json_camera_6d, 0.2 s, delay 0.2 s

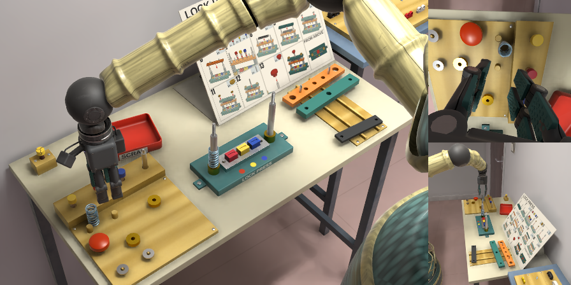R -223 88 1323, 1 71 71, -39 -65 65, 39. Base. Camera 1117, 0 -70 -71
{"arm": {"position": [-0.223, 0.088, 1.323], "rotation": [-0.921, 0.281, -0.270, -0.390, -0.651, 0.651], "gripper": 0.039}, "base": [0.000, 0.000, 0.000]}

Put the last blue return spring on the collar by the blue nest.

{"arm": {"position": [-0.245, 0.105, 1.324], "rotation": [-0.921, 0.275, -0.276, -0.389, -0.655, 0.648], "gripper": 0.039}, "base": [0.000, 0.000, 0.000]}
